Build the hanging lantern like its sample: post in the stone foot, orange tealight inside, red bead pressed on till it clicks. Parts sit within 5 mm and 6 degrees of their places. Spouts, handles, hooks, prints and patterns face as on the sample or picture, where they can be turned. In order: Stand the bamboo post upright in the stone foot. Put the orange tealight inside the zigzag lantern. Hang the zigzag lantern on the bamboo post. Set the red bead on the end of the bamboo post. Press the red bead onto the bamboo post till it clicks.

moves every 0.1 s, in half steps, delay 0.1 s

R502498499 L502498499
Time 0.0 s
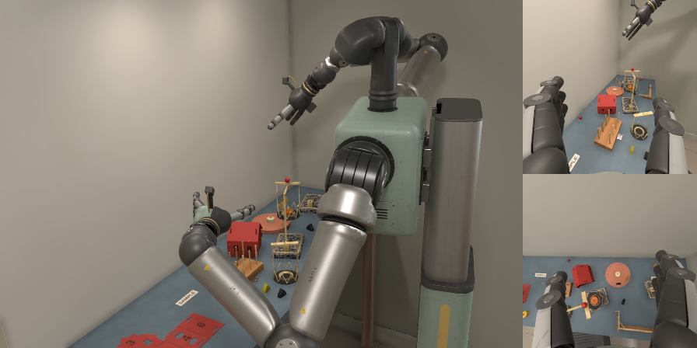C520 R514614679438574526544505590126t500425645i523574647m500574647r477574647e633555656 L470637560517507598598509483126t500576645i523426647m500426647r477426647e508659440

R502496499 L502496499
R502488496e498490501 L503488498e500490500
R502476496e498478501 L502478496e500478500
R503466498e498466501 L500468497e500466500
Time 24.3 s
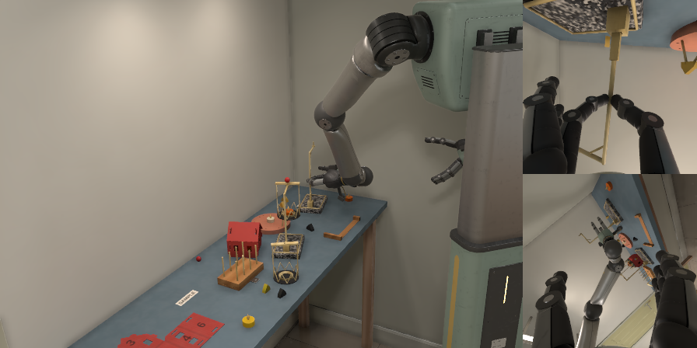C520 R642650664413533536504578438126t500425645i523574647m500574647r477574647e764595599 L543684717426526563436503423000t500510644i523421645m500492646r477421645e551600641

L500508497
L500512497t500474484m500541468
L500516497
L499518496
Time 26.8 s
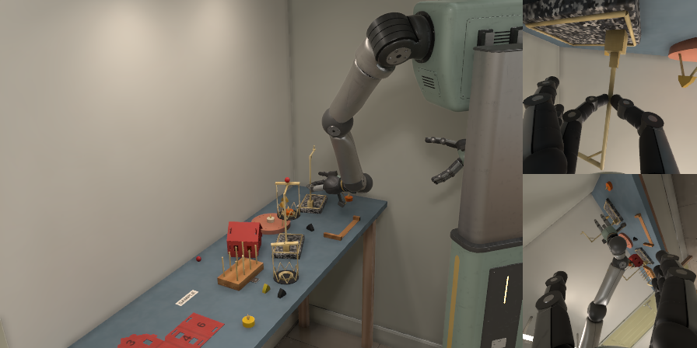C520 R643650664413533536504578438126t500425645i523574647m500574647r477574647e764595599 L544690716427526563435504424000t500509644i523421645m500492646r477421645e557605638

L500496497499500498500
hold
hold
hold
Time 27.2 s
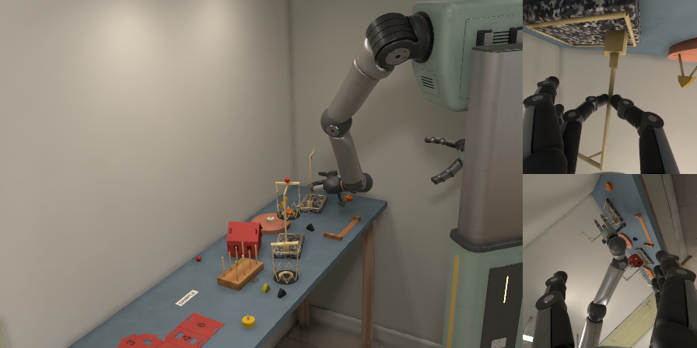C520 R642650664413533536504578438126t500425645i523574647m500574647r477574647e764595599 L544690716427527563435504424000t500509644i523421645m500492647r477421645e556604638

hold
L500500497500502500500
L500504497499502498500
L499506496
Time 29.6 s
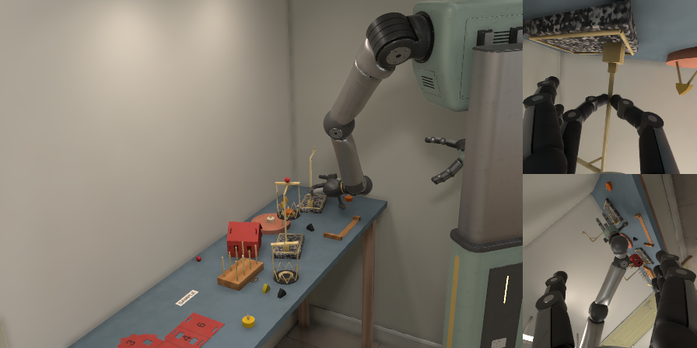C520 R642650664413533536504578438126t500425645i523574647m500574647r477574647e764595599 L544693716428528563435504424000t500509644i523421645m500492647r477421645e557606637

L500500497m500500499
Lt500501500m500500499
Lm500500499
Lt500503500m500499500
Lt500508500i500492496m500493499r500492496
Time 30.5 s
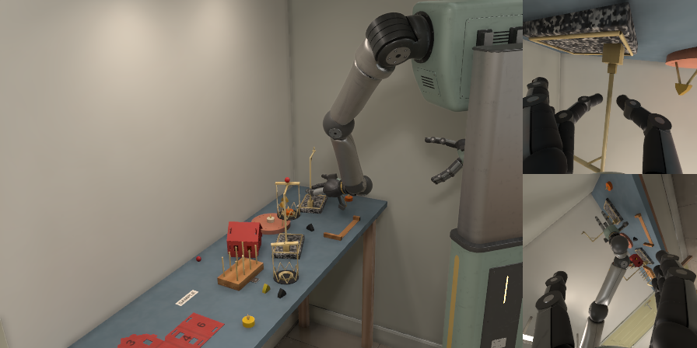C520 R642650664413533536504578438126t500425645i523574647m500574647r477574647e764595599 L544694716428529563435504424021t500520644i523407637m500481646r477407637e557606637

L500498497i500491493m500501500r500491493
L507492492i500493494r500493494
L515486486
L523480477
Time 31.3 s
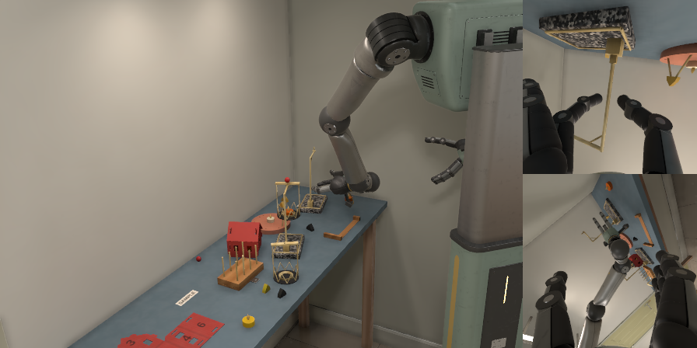C520 R642650664413533536504578438126t500425645i523574647m500574647r477574647e764595599 L550689711427529562438511422022t500521644i523400631m500481646r477400631e555603639

L510504500522482479500
L511506502523482477500
L512508506523482477500
L515512506523482477500
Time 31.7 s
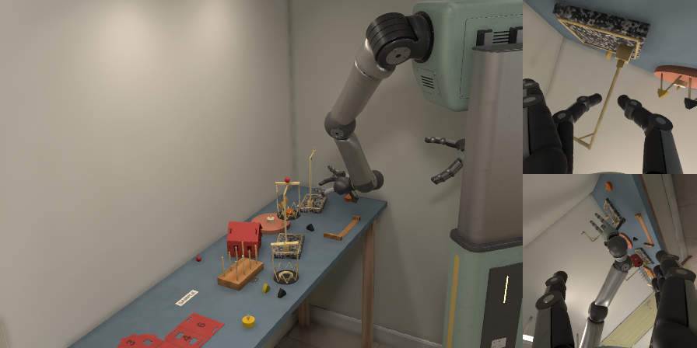C520 R642650664413533536504578438126t500425645i523574647m500574647r477574647e764595599 L552690712424531557453534418023t500521644i523400631m500480646r477400631e560607636

L515512506522484476500
L516512508522484476500
L517514510522484476500
L518514511522482476500
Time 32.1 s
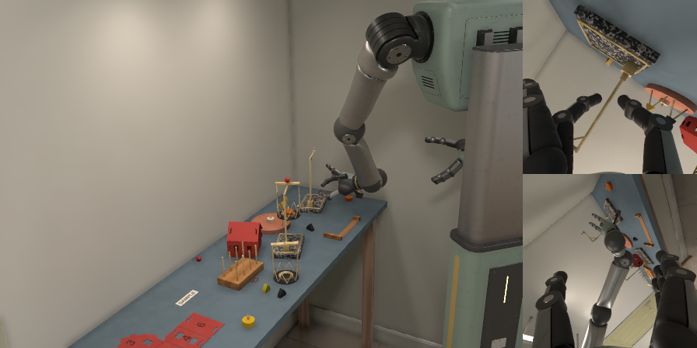C520 R642650664413533536504578438126t500425645i523574647m500574647r477574647e764595599 L556694714423537552474556422023t500521644i523400631m500480646r477400631e568611634

L518514511523482475500
L518512511522484476500
L518512511521484474500
L520510513521484474500
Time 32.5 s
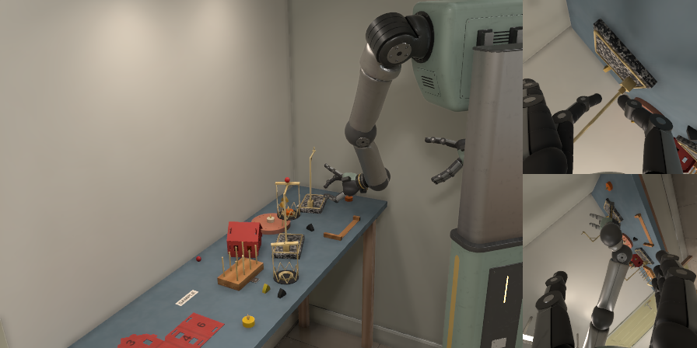C520 R643650664413533536504578438126t500425645i523574647m500574647r477574647e764595599 L560696717424542549494570429023t500521644i523400631m500480646r477400631e576612634

L520510510521484474500
L520508510521484474500
L518506511519484473500
L518506511519484473500
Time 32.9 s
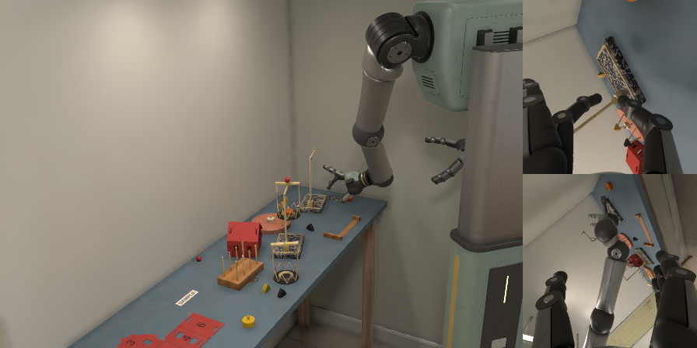C520 R643650664413533536504578438126t500425645i523574647m500574647r477574647e764595599 L565699721427551546520579443023t500521644i523400631m500480646r477400631e581613634

L517506510519482473500
L520504510519482473500
L520500510518484474500
L517500510518484474500
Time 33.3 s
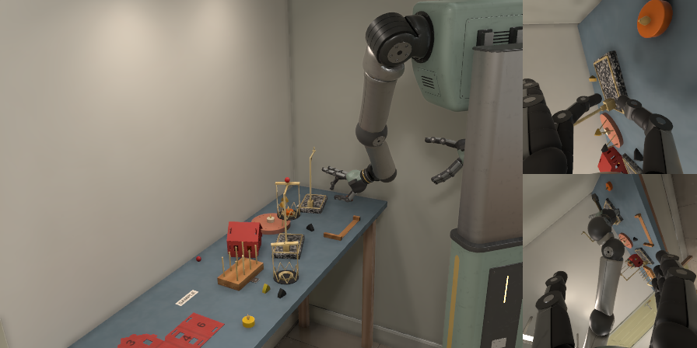C520 R643650664413533536504578438126t500425645i523574647m500574647r477574647e764595599 L569700723432558544540580456023t500521644i523400631m500480646r477400631e583613634

L514500509519482473500
L518498507519482473500
L518498507518482474500
L516496508517482472500e491504494
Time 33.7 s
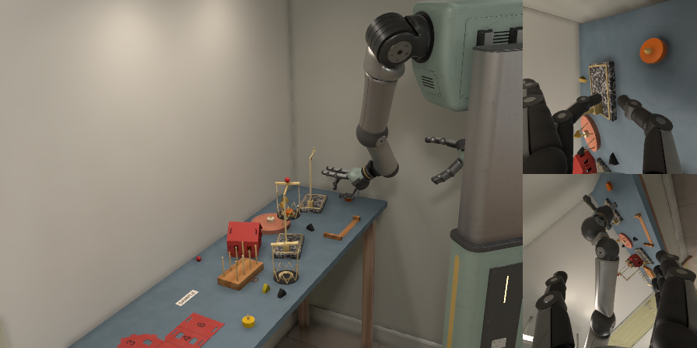C520 R643650664413533536504578438126t500425645i523574647m500574647r477574647e764595599 L573700725438565544561575474023t500521644i523400631m500480646r477400631e583614633

L517496510517484472500
L514496509517482472500
L515496506517482472500
L516494508517482472500
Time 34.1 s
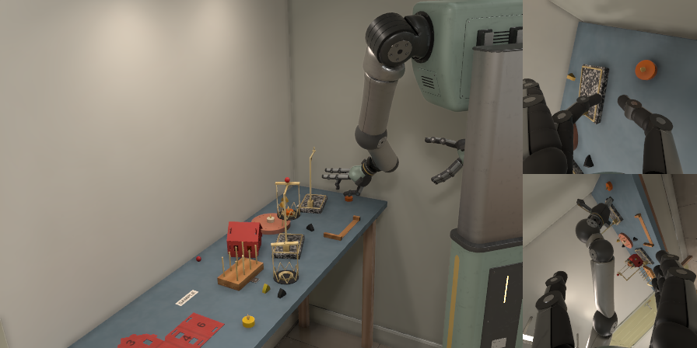C520 R642650664413533536504578438126t500425645i523574647m500574647r477574647e764595599 L577699728448572545579561494023t500521644i523400631m500480646r477400631e582615630

L516494508517482472500
L516494508517482472500
L513494508515482471500
L514494509514482472500
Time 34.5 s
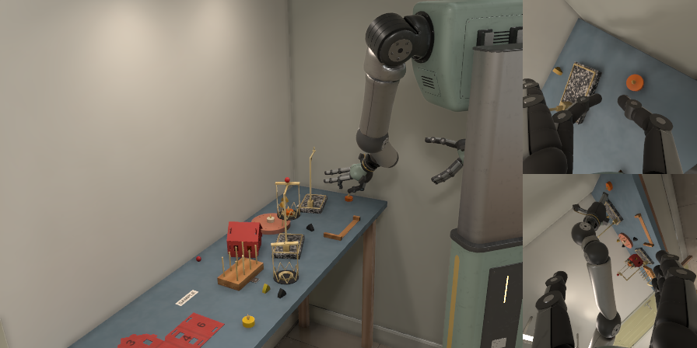C520 R643650664413533536504578438126t500425645i523574647m500574647r477574647e764595599 L581699730456577547589545510023t500521644i523400631m500480646r477400631e582617627

L513494510514480472500
L511498512513480470500
L508500511511482472500e504504492
L510500513510482470500e505502494
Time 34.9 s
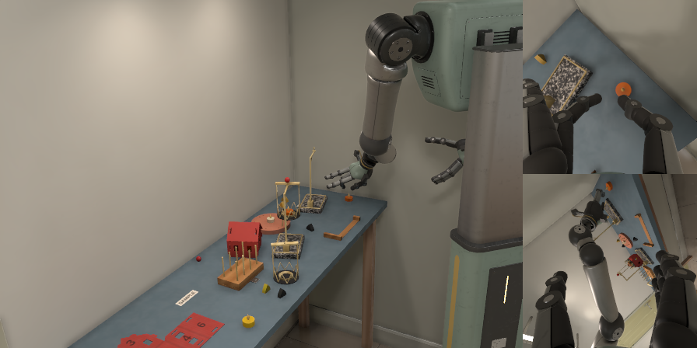C520 R643650664413533536504578438126t500425645i523574647m500574647r477574647e764595599 L584698733467581549594520529023t500521644i523400631m500480646r477400631e584618625

L506504511507482470500
L504508509505482471500
L500514507506484475500
L499520506504490485500
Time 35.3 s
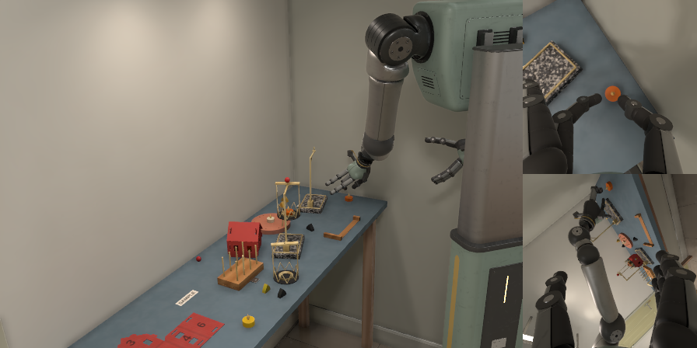C520 R643650664413533536504578438126t500425645i523574647m500574647r477574647e764595599 L585700735477584549592502540023t500521644i523400631m500480646r477400631e587618625

L495522504
L497512502
hold
hold
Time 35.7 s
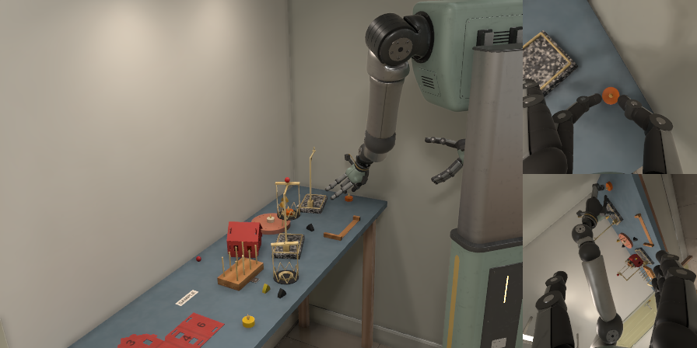C520 R643650664413533536504578438126t500425645i523574647m500574647r477574647e764595599 L584703736478585549591499542023t500521644i523400631m500480646r477400631e588617627

hold
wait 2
L500504500
L500510503
L499516506503500500500
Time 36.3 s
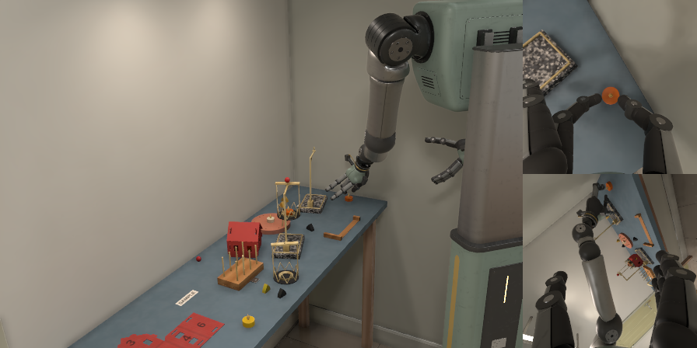C520 R643650664413533536504578438126t500425645i523574647m500574647r477574647e764595599 L584705737478585549591499541023t500521644i523400631m500480646r477400631e588616628

L498518504
L498516501
L498512501
hold
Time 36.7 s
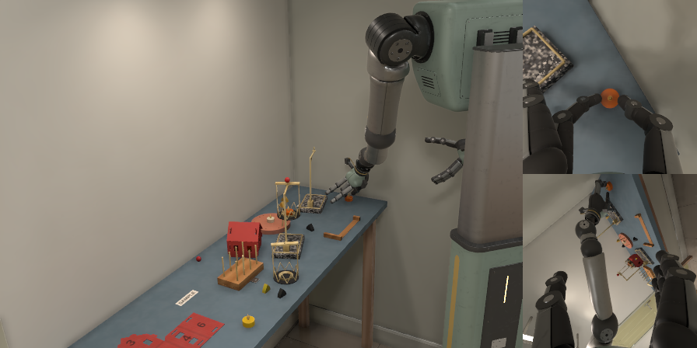C520 R643650664413533536504578438126t500425645i523574647m500574647r477574647e764595599 L584709738478584549591499541023t500521644i523400631m500480646r477400631e589614632

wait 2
Lt500499500i500498498m500501500r500498498
Lt500496500m500504500
hold
Lt500496500m500504500
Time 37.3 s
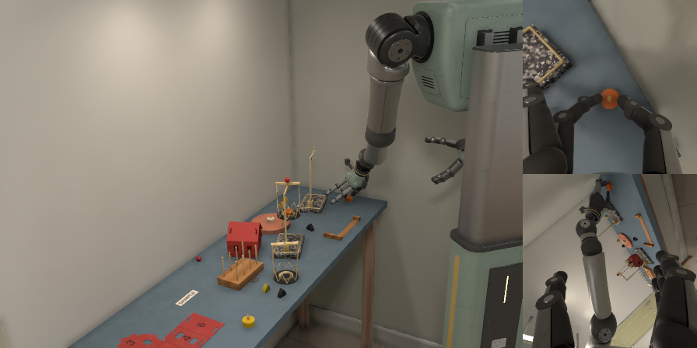C520 R643650664413533536504578438126t500425645i523574647m500574647r477574647e764595599 L584709738478584549591499541018t500518644i523400632m500483646r477400632e589614632

Lt500496500m500504500
Lt500496500m500504500
Lt500499500m500501500
Lt500498499m500504498
Lt500495498i500500499m500509496r500500499
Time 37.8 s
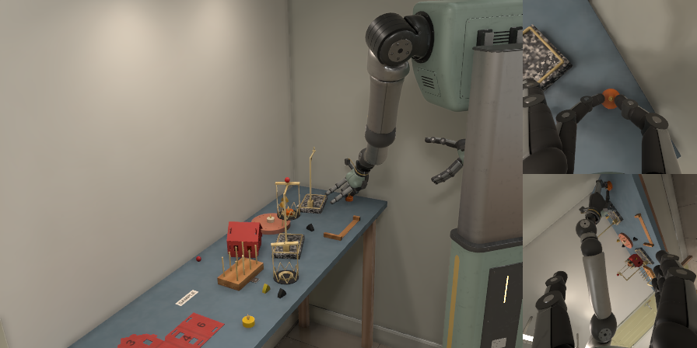C520 R643650664413533536504578438126t500425645i523574647m500574647r477574647e764595599 L584709738478584549591499541014t500516645i523400632m500485647r477400632e589614632

Lt500492497i500504503m500513495r500504503
Li500506505r500506505
Li500505504r500505504
Li500503502r500503502
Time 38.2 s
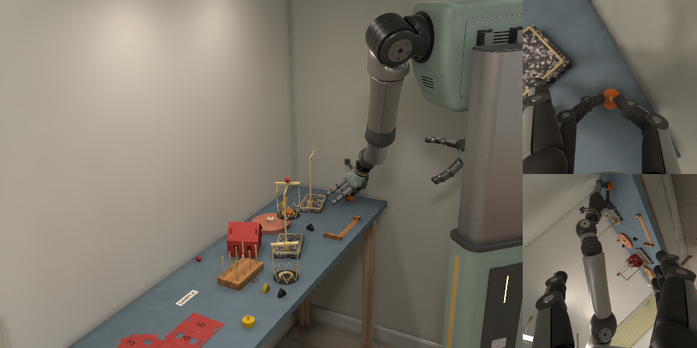C520 R643650664413533536504578438126t500425645i523574647m500574647r477574647e764595599 L584709738478584549591499541013t500516645i523408638m500485646r477408638e589614632

L499492498i500503502r500503502
L499484498
L498478497i500503502r500503502
L498480497
L499486498
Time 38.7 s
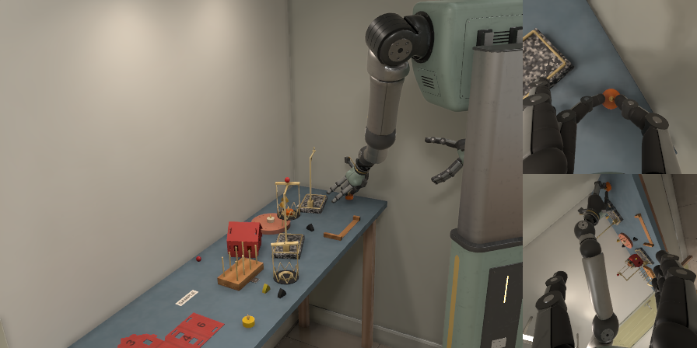C520 R643650664413533536504578438126t500425645i523574647m500574647r477574647e764595599 L584705738478584549591499541013t500516645i523412641m500485646r477412641e589615629

hold
hold
L496488491502502499500
L494474479502506499500
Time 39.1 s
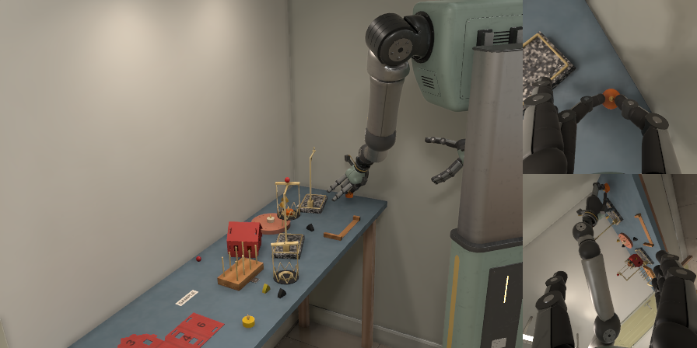C520 R643650664413533536504578438126t500425645i523574647m500574647r477574647e764595599 L584705738478584550591499541013t500516645i523413641m500485646r477413641e588616628

L489456466503508498500e469530433
L486438455505510496500e462532416
L482424443506512498500e462528403
L481416434508514497500e464522397
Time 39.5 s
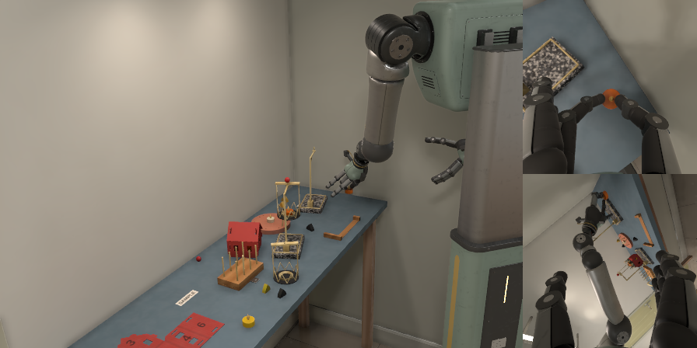C520 R642650664413533536504578438126t500425645i523574647m500574647r477574647e764595599 L582694730483583553594497535013t500516645i523413641m500485646r477413641e581623610

L480414430508514497500e468516399
L477414427508514497500e475510401
L476420425508512497500
L475424421506512498500
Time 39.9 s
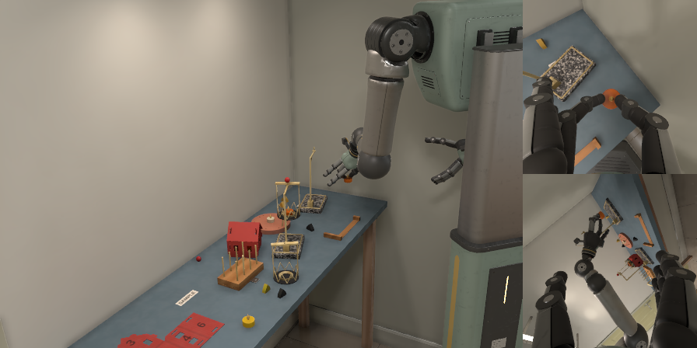C520 R642650664413533536504578438126t500425645i523574647m500574647r477574647e764595599 L577674713491580559597493525013t500516645i523413641m500485646r477413641e576625588

L474428417506510498500
L473436415505510496500
L470444410503508498500e538486418
L469450406503506500500e540482424
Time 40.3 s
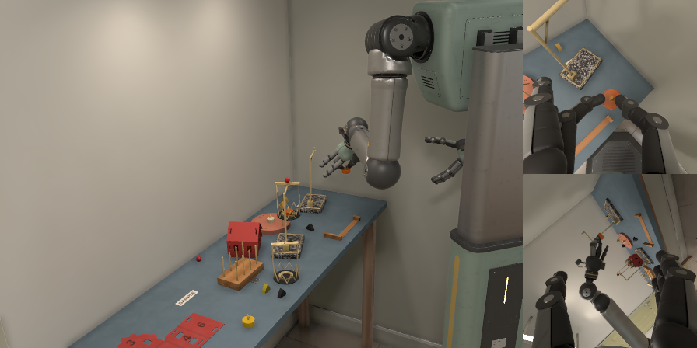C520 R642650664413533536504578438126t500425645i523574647m500574647r477574647e764595599 L572659694496578563598491517013t500516645i523413641m500485646r477413641e582623568

L466460403503506500500e542480430
L464470399502506499500e526478435
L464480397e500472430
L463490395500502500500
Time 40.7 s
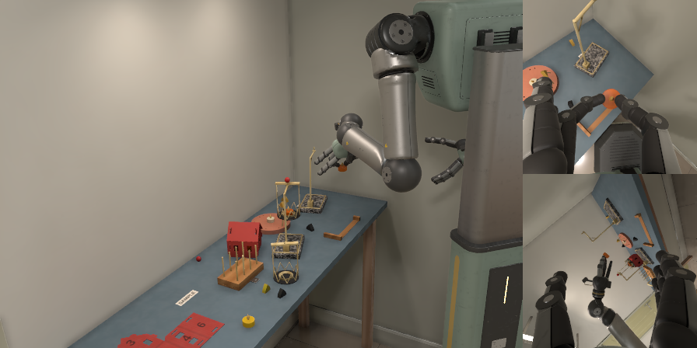C520 R643650664413533536504578438126t500425645i523574647m500574647r477574647e764595599 L565652675498577564599491514013t500516645i523413641m500485646r477413641e587618553

L462498396500502500500
L460504397498502501500
L460512397498502501500
L460516400498502501500
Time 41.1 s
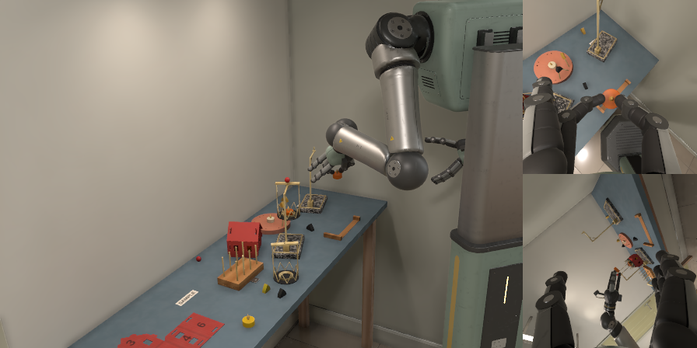C520 R642650664413533536504578438126t500425645i523574647m500574647r477574647e764595599 L557653652498577563599492512013t500516645i523413641m500485646r477413641e585606533

L458522401
L457526400497500502500
L456530403497500502500e529452458
L456534405497500502500e541474481
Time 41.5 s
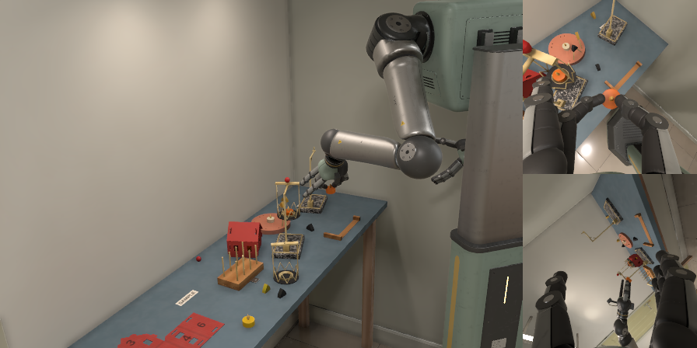C520 R642650664413533536504578438126t500425645i523574647m500574647r477574647e764595599 L548658631498578562599493512013t500516645i523413641m500485646r477413641e589594521

L456536405497500502500e548492497
L458538409497500502500e539500505
L456542408497500502500e527508512
L452544411497502502500e506504505
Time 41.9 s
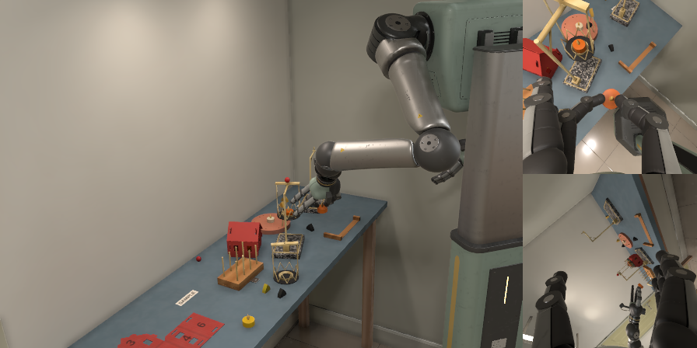C520 R642650664413533536504578438126t500425645i523574647m500574647r477574647e764595599 L539666610497579561599495511013t500516645i523413641m500485646r477413641e598593522

L452546413497502502500e488498497
L449548413495502504500e484508505
L450552417494502502500e476512505
L451554422496502501500e459506499
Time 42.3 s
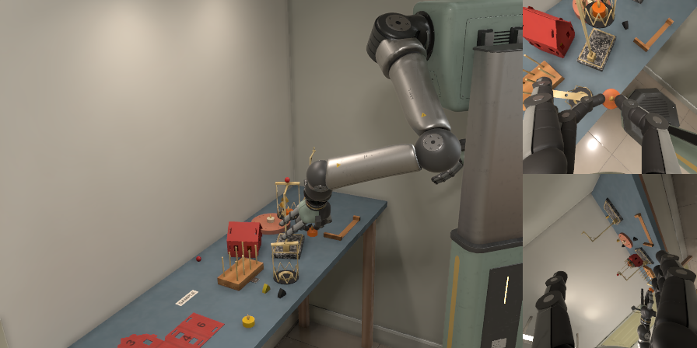C520 R642650664413533536504578438126t500425645i523574647m500574647r477574647e764595599 L527678589496581559599498510013t500516645i523413641m500485646r477413641e594594522

L446556425495504504500
L442558431495504504500
L447558450494506502500
L452552473494506502500
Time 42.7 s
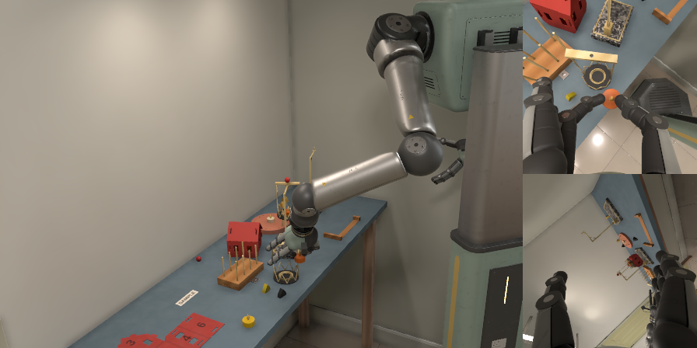C520 R642650664413533536504578438126t500425645i523574647m500574647r477574647e764595599 L517689575496582557600499507013t500516645i523413641m500485646r477413641e581595522

L462542506494506502500
L475530537494506502500
L487518555
L496508558498502501500
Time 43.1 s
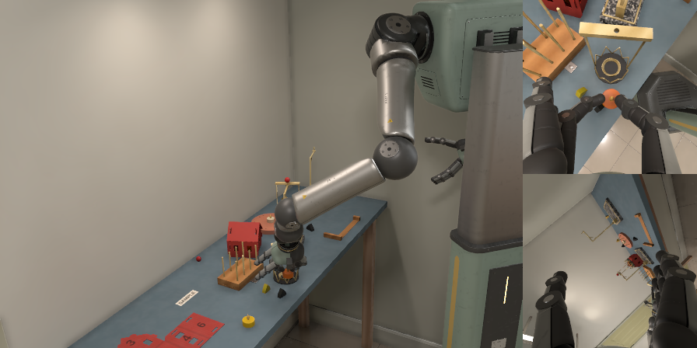C520 R642650664413533536504578438126t500425645i523574647m500574647r477574647e764595599 L510698578498584554600501502013t500516645i523413641m500485646r477413641e572599527

L499504548
L500502533
L500500517
hold
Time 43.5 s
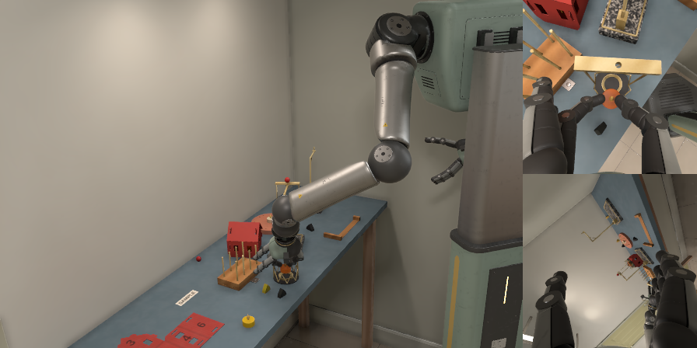C520 R642650664413533536504578438126t500425645i523574647m500574647r477574647e764595599 L509698587498584554600501502013t500516645i523413641m500485646r477413641e571601530

hold
hold
L501500504
L502504509
L504508515499498498500
